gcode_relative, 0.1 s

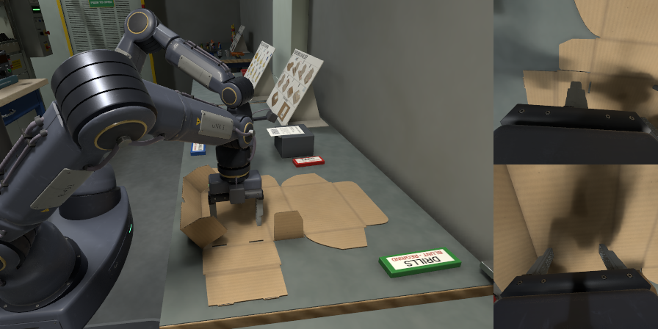R 455 -50 15, 0 0 -100, 100 5 0, 90. L 496 150 45, 7 0 -100, 5 -100 0, 0. Base. Camera 432 -674 462, 7 90 -43, 99 -10 -3

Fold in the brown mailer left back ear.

T1 G91 G1 X0.0 Y0.0 Z0.0 A0.0 B0.0 C0.0 S89.8
T2 G91 G1 X9.1 Y14.7 Z-3.1 A0.0 B0.0 C0.0 S0.5
